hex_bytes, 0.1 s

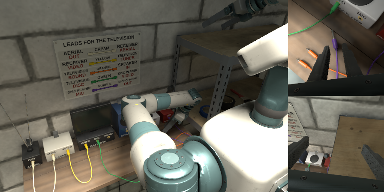R 333 197 960, -51 59 62, 83 14 54, 128. L 148 750 881, -43 90 13, 28 -1 96, 29. Base. Camera 817, 2 52 85, 100 -3 0

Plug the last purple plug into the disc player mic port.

800800800800800800000800800800800800800C60800800800
